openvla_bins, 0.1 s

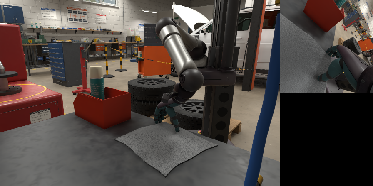R 110 130 798, 10 93 35, -64 -21 74, 91, tips 14 -8 123, 22 100 125, 4 96 125, -13 96 122, -28 96 107. Camera 346, 0 -97 -26

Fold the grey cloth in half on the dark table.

128 128 128 128 128 128 253 128 129 129 128 125 129 128 128 128 128 128 128 128 128 128
